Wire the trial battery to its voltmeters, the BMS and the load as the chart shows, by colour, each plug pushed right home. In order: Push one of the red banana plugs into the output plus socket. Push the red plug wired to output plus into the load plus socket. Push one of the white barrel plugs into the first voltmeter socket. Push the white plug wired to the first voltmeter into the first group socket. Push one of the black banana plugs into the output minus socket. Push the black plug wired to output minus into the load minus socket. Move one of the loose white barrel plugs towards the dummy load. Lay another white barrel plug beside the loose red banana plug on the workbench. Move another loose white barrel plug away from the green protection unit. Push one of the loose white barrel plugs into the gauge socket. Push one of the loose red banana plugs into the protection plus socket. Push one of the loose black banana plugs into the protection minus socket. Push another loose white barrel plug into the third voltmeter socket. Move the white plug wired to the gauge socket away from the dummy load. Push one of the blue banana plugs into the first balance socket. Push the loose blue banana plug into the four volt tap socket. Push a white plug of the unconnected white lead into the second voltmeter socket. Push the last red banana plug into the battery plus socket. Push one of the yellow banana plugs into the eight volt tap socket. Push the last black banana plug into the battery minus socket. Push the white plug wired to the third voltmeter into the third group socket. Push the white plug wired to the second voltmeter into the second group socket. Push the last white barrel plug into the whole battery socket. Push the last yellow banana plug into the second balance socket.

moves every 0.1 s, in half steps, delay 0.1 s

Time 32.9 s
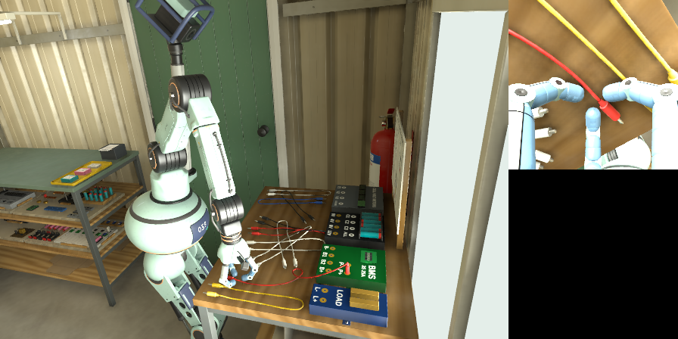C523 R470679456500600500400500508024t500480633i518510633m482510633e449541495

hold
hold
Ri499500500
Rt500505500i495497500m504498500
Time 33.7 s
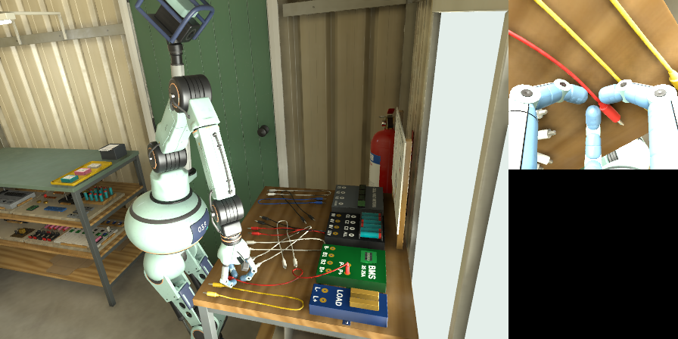C523 R470679456500600500400500508014t500485633i513507633m486508633e449541495

Rt500504500i495498500m504497500
Rt500504500i495498500m505498500
Rt500505500i495497500m505498500
Rt500505499i500499499m505498499
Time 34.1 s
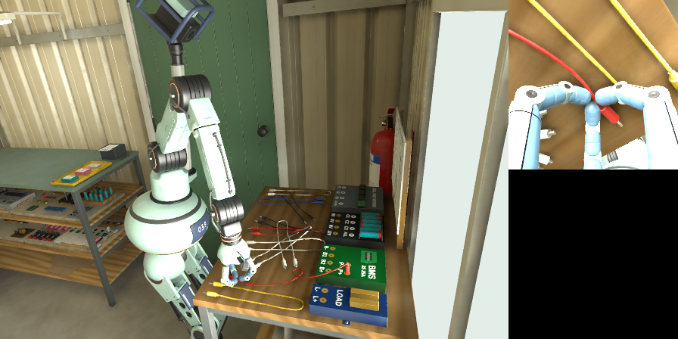C523 R470679455500600500400500508006t500489633i509506633m490505633e449541495

Rt500506499m506497499
Rt500506499m506497499
Rt500506499m506497499
Rt500506499m506497499
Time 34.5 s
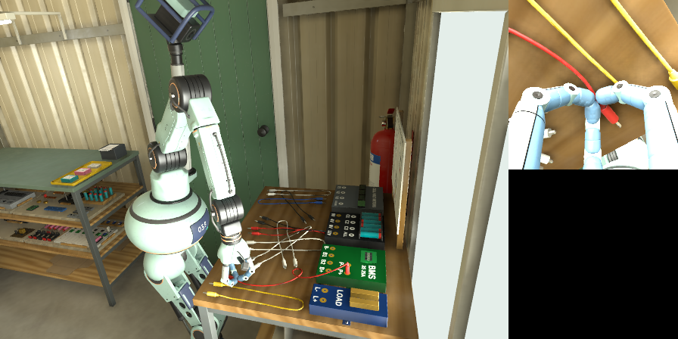C523 R470679456500600500400500508001t500494634i511506634m493503634e449541495

Rt500502498i497498498m503499498
Rt500506495i492495494m509495493
Rt500510492i487492490m514492488
R500502500t500512491i485491488m516491486
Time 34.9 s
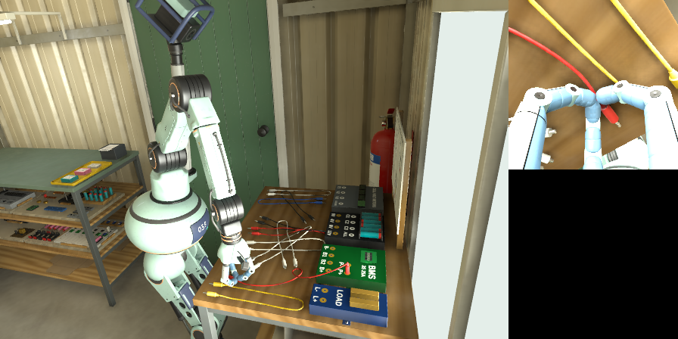C523 R470679456500600500400500508000t500495633i510506633m494503634e449541495

R500496500
R500488500i486492489m516491487
R500474500t500508494i490494493m512493491
R500462500t500506496i493496496m509495494
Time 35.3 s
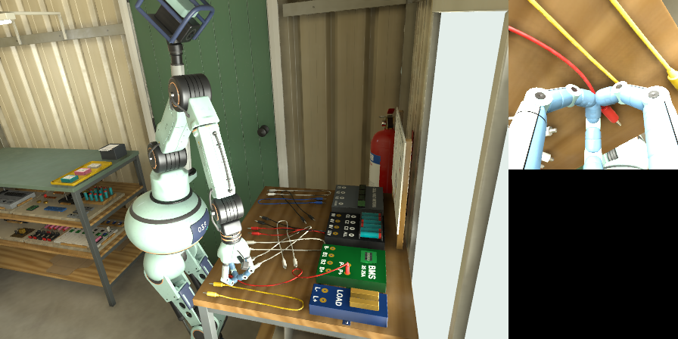C523 R470678456500600500400500508000t500495633i509506633m494503634e449540496

R500452500
R500444500
R500440500i493495495
R500442500
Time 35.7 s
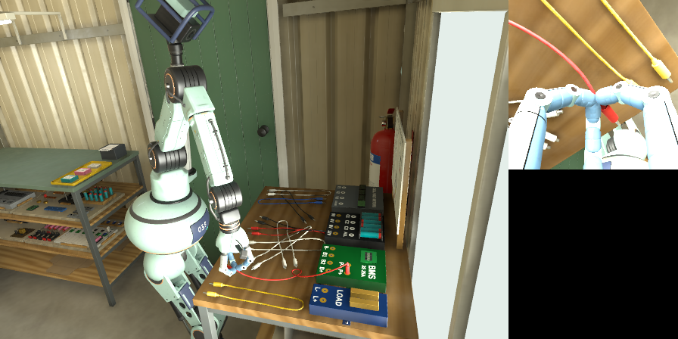C523 R470666456500600499400501508000t500495634i510506633m494504634e444532503

R500454500
R500470500
R500486500
hold
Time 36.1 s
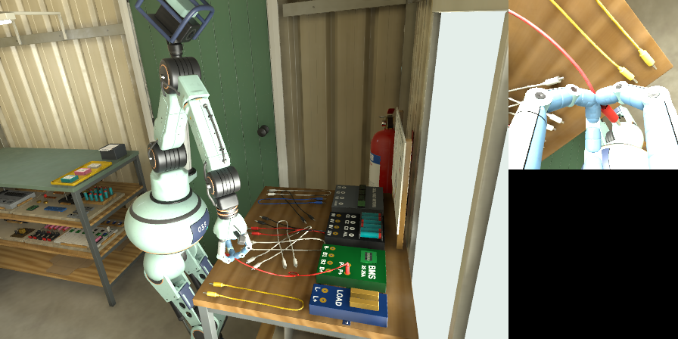C523 R470657456500600500400500508000t500495634i510506633m494504634e441529506

hold
R502496499501488502500
R504490499499474504500
R507484496495456506500
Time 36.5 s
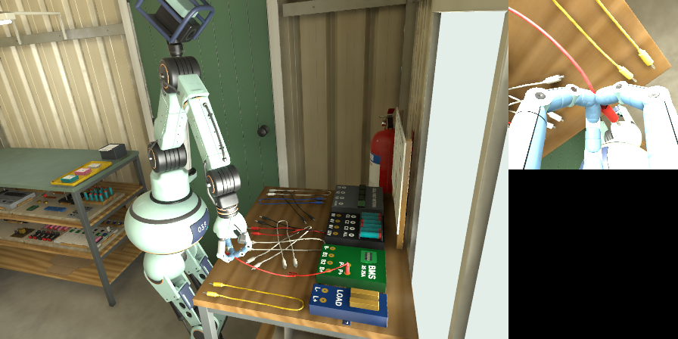C523 R470656456499600500400499502000t500495634i510506633m494504634e442529507

R510482493496442507500
R512482490497434509500t500507495i492495494m510494492
R514486490497434511500t500508494i491494493m511494491
R517486489495434512500t500509494i489493492m513493490
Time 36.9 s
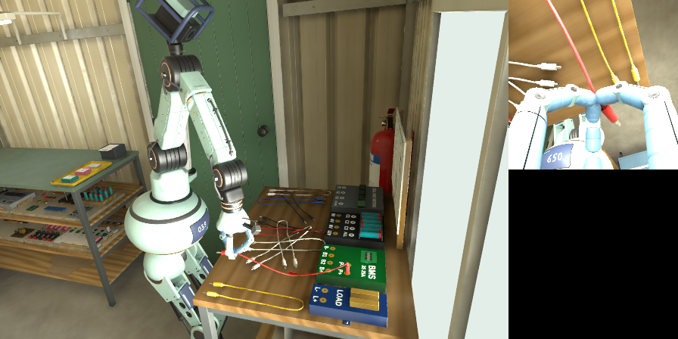C523 R472652454494600495409492459000t500495634i510506633m494504634e443528509

R519488488495436512500t500510493i488493491m514492489
R521488486498436513500t500511491i487492489m515491487
R520490484498436515500t500511491i486491488m516491486
R521490486499436517500
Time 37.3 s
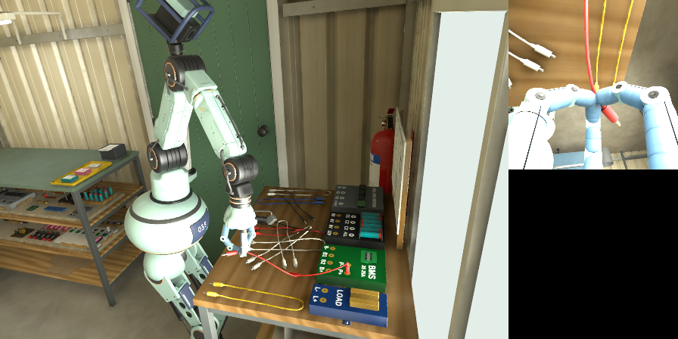C523 R477649451488599488441483421000t500495633i509506633m494504634e446529510

R521490486499436517500
R525490484499436519500
R522492483499436519500
R524494482500436521500
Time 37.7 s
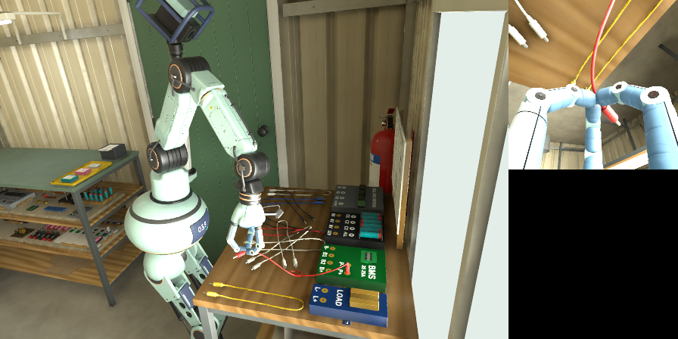C523 R481647448483597481483478404000t500495633i509506633m494503634e448530510

R524494482500438523500
R526492482501438525500
R524494482501440525500
R526494482501440525500
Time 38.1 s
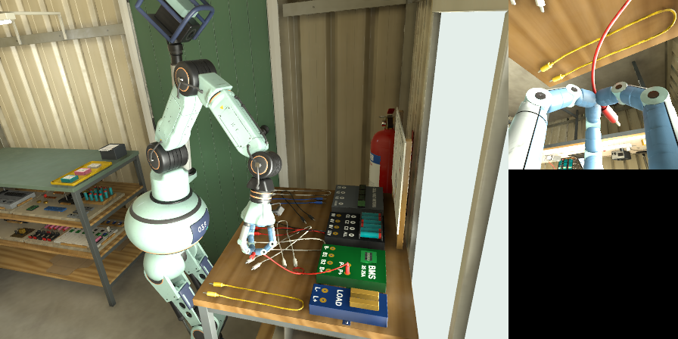C523 R487645443477593470539481410000t500495633i509506633m494503634e453533510

R528494481502440527500
R528496481503440530500
R528496481501440531500
R528496481501440533500
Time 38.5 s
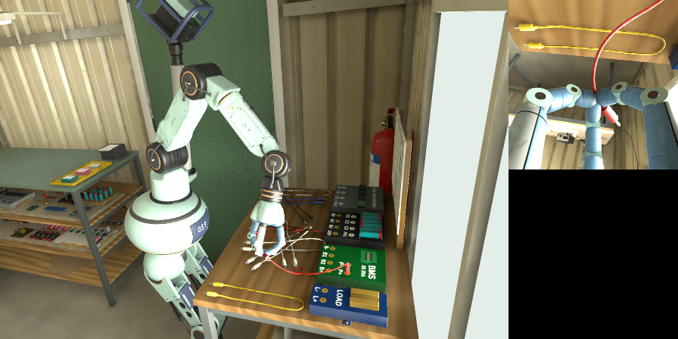C523 R492644439474589462574493433000t500495633i509506633m494503634e457536510

R528498481501442533500
R527498479502444535500
R529498479503444537500
R532498480503446539500
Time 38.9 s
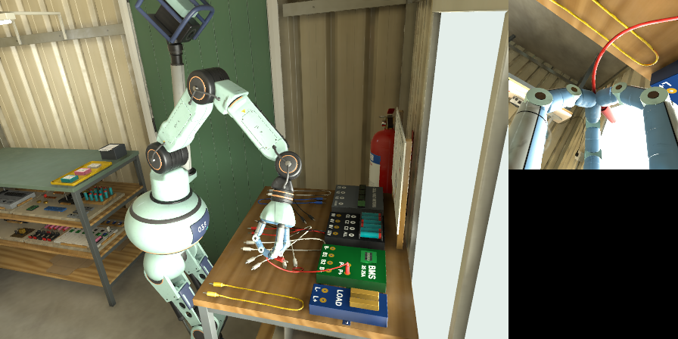C523 R499643434471581449595520477000t500495633i509506633m494503634e463541510

R528500481501448539500
R529500479502446541500
R531502478502448543500
R531502478501450546500
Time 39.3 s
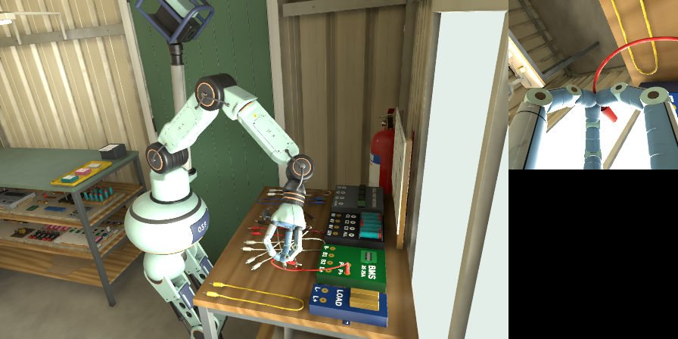C523 R504643430470574440589545511000t500495633i509506633m494503634e467545509

R531502478501452546500
R531504478501452546500
R533506478502452548500
R533506478500456550500
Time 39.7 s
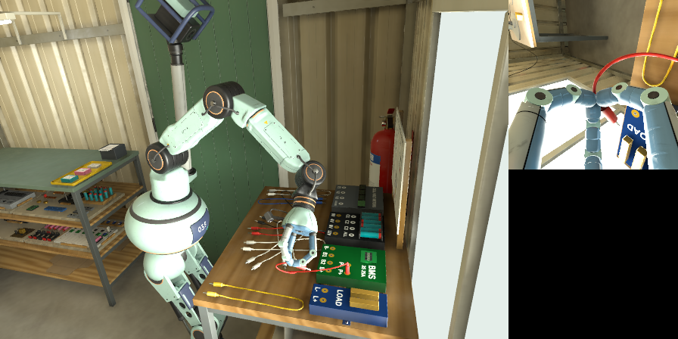C523 R511643424470564430558571540000t500495633i509507633m494503634e472551508

R533508478498458551500
R535512477499458552500
R535514477499460552500
R534516480498464551500
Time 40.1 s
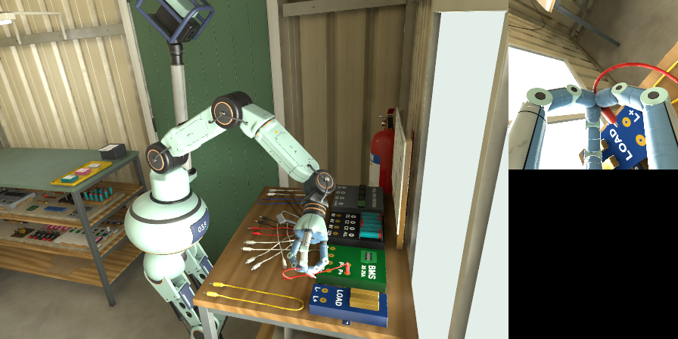C523 R520645419472551419504585552000t500495633i508507632m494503634e479562507

R532518480497468545500
R532524480496476530500
R528528483496488516500
R521526487498494507500
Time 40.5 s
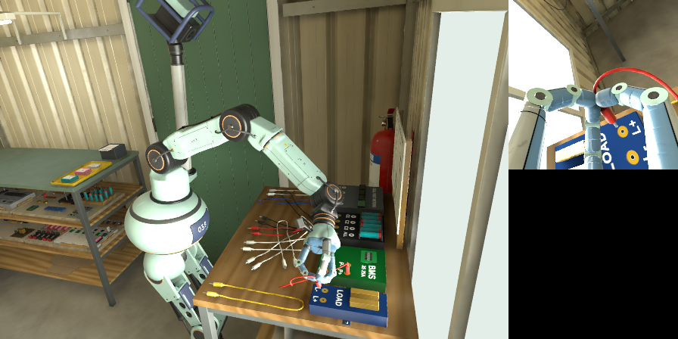C523 R527649414475542413470582548000t500495633i508507632m494503634e483573505

R513518494
R506508498
hold
hold
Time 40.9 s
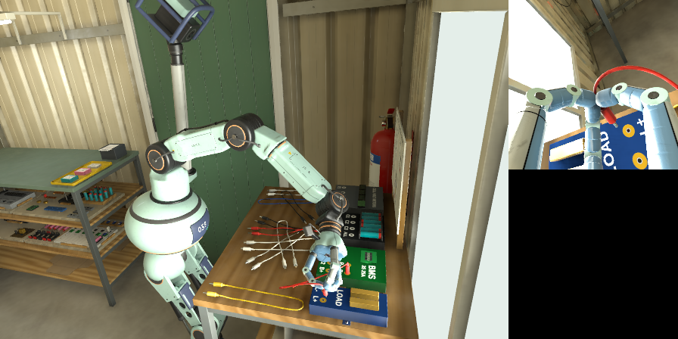C523 R529652413476541412468582547000t500495633i508507632m494503634e484576505

hold
hold
hold
hold
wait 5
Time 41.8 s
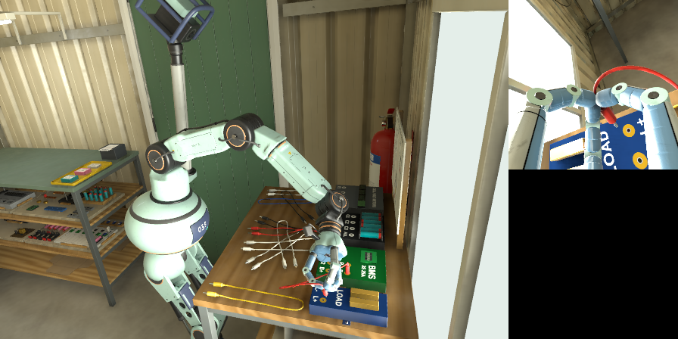C523 R529652413476541412468582547000t500495633i508507632m494503634e484576505

hold
R498502501
R490512509
R484520517
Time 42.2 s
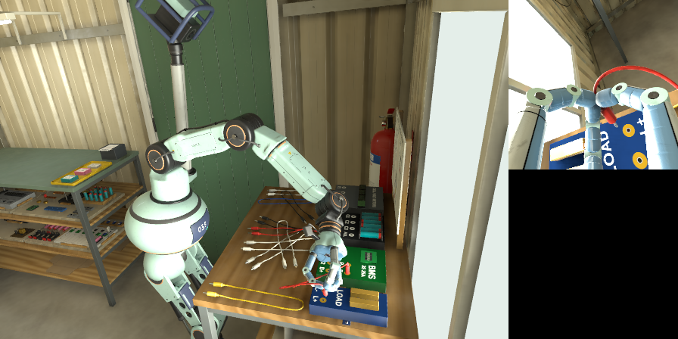C523 R529653413476541412468582547000t500495633i508507632m494503634e484576505

R489518512
R498514501
R503512497
R503510497
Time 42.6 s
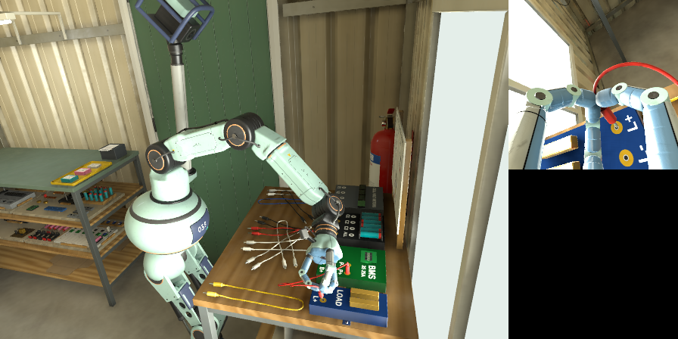C523 R527657415476541412468582547000t500495633i508507632m494503634e485577505

R501510498
R501508498
R503504503502500499500
R505500511506500498500t500509493i490492492m513493489
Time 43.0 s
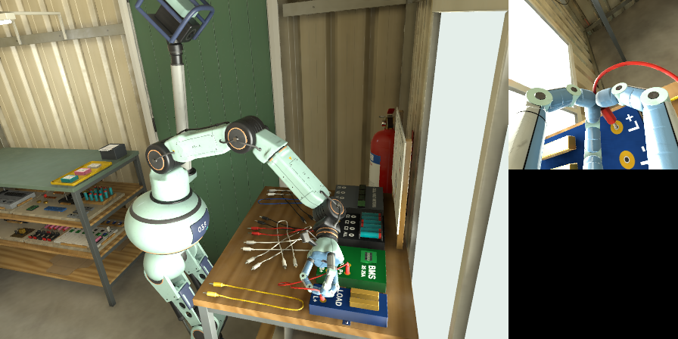C523 R528658414476541412468582547000t500495633i508507632m494503634e485578505

R506500513519500494500t500507495i494494495m510495493
R505502511531500491500i493494495
R503506510536500489500i492494494m511495492
R505506509538500489500m511496493
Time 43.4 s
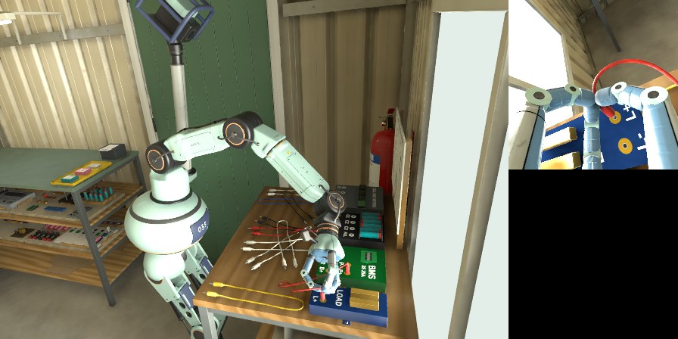C523 R529658417478555420472575560000t500494634i509505633m493502634e482572504

R504506507541500490500t500506496i495497496m508498495
R503508503541500490500
R502508501538500489500i493498496m509497494
R499508498538500489500t500507496
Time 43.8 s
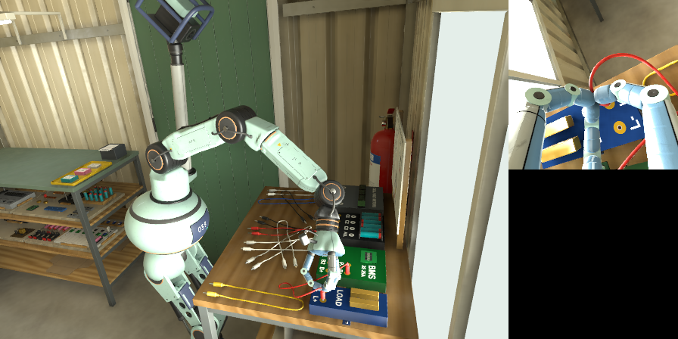C523 R530659418482575436476559577000t500494634i511503633m493502634e479568502

R501510498540500488500i491498495m510496493
R501510498540500488500t500508495i490498494m511496492
R500510500539500491500i489498494m512496492
R500510500539498491500t500509494i489497493m512496491
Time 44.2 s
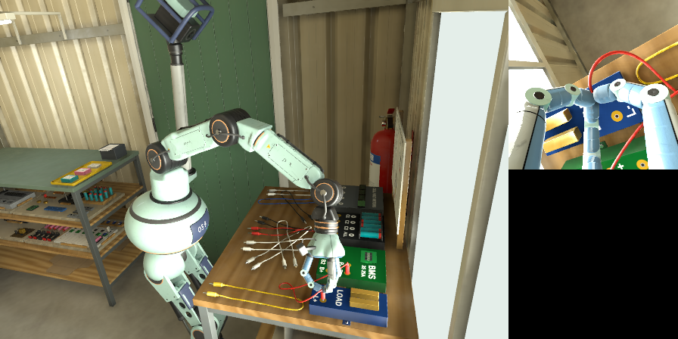C523 R530660418490592463481535592000t500495633i511503633m493501634e474571494

R502512499536498489500i488497493m513495491
R500512500529500492500t500509494i487496492m514495490
R501516502517500495500t500510493i487496491
R501516504i486496491m515494489
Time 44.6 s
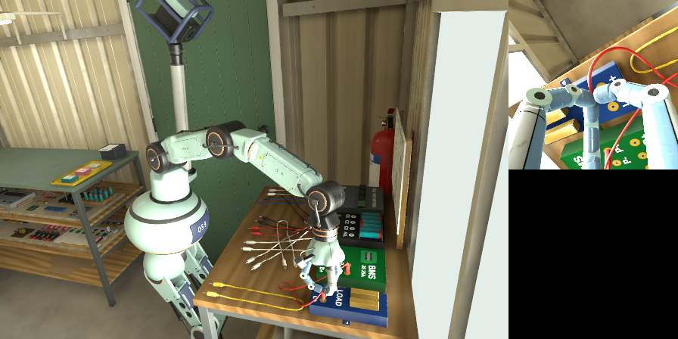C523 R530661419496599485482514597000t500495633i511503633m493501634e472578488

R501520504t500511492i485495490m516494488
R501522502i485495489m517493487
R501526502t500512492i484495489
R501530502
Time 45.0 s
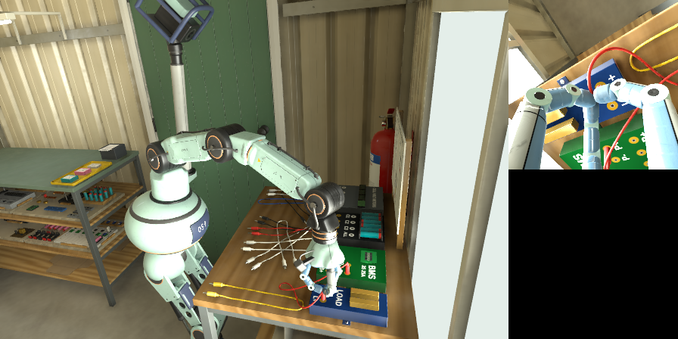C523 R530661419497599485482514597000t500495633i511503632m493502633e472578487

R499532504
R501532504
R501530502
hold
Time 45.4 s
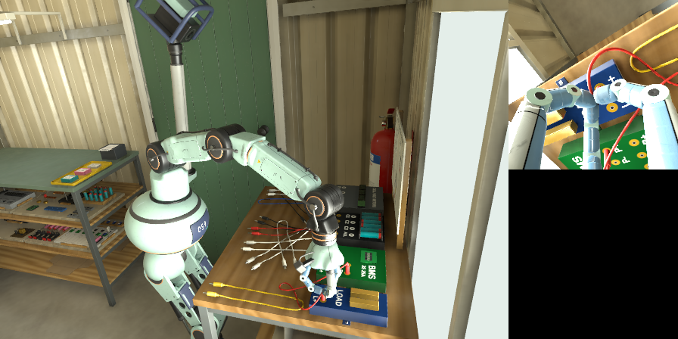C523 R530663419497599485481514597000t500496632i511503632m493502632e472579487

hold
R501516502t500508494i486495492m514494490
R501510502t500499497i494499496m505500495
R501506502t500488500i503505500m494506499
R500500500t500485501i506507501m491508500
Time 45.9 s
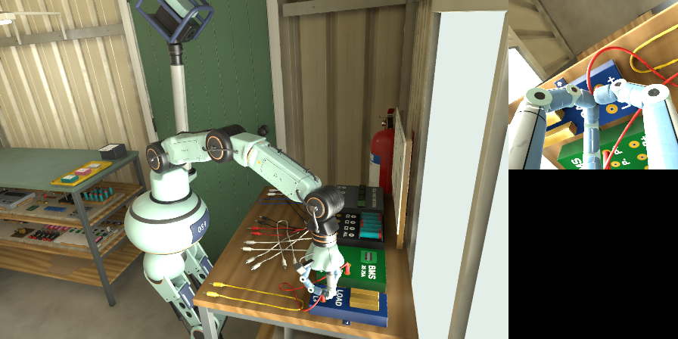C523 R530663419497599486481513597001t500494631i512503631m492502632e472579488

R500496500t500485502i507507502
R500490500t500493501i505505502
R500480506t500499501i501502501
R497470520502498501500t500501500
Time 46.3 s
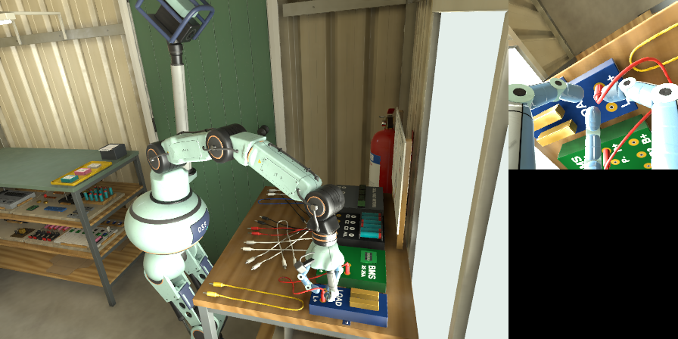C523 R530662420497599486482513597024t500479633i518510633m484509632e472577488

R494458550506496505500i499499500
R491452582509492508500
R489458603509486510500
R486468615509482510500
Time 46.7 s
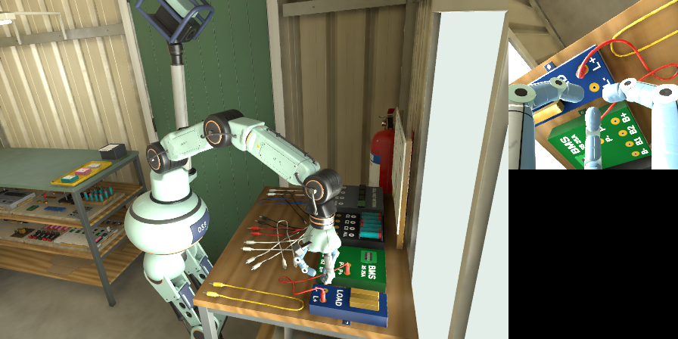C523 R528653433494599490477508597023t500480632i517510633m483510632e471561496

R485476619509480510500
R485480619509478510500
R486486621509476510500
R488488620509476508500
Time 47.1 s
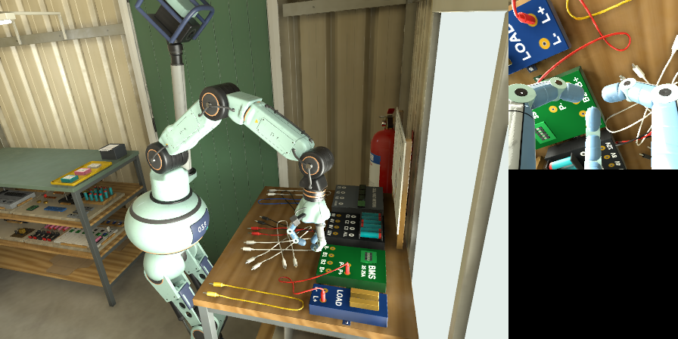C523 R525648458488599494461501592023t500480632i517510633m483510632e468546510

R486490621508474506500
R486492621508472506500
R486494621508472506500
R486496621507472504500
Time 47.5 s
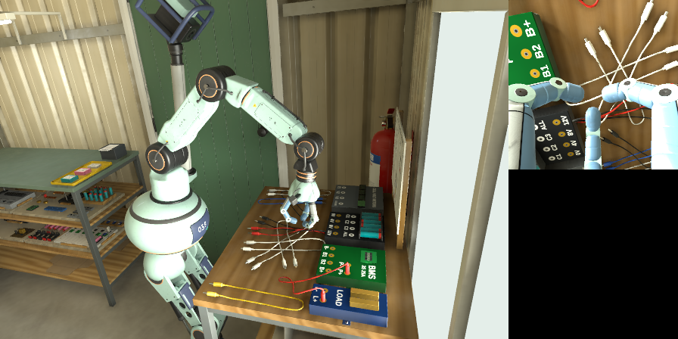C523 R522646485485599496444495582023t500480632i517510633m483510632e465536523

R486496621507470502500
R486496621507468502500
R485498619505466503500
R485500619504466501500
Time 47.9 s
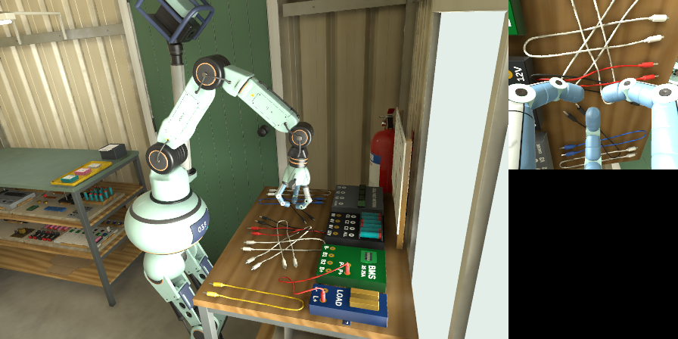C523 R519645508485599496428492569023t500480632i517510633m483510632e462531532

R487502619506464500500
R485502619506464500500
R486502621506462498500
R485504619506462498500
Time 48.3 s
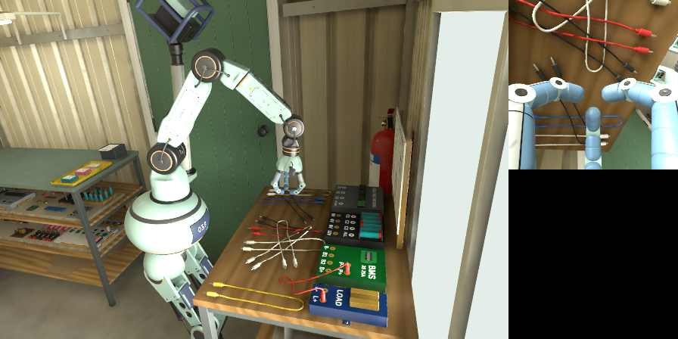C523 R516645538486599494411490544023t500480632i517510633m483510632e458526545

R487506619507462496500
R487506619507460496500
R486506617507460496500
R485508619507462494500
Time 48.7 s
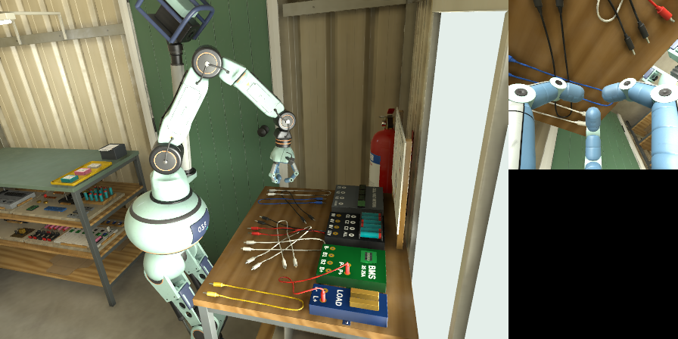C523 R513646561490599494402491519023t500480632i517510633m483510632e456525553

R485512617508462493500
R488514614508462493500
R489514603508466493500
R491516590508470493500
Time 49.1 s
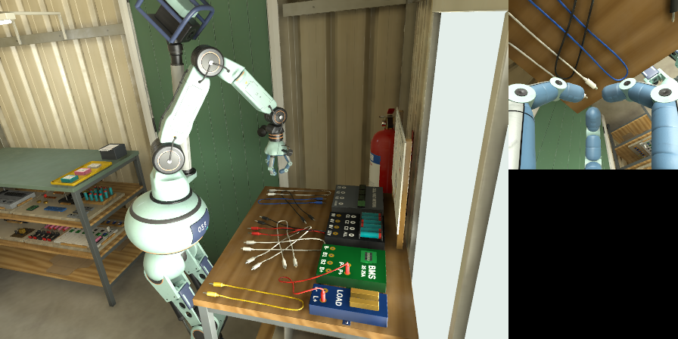C523 R510648587496600496401496489023t500480632i517510633m483510632e455525563

R493516562507478496500
R498514534503486497500
R500508515
R499504504502498499500
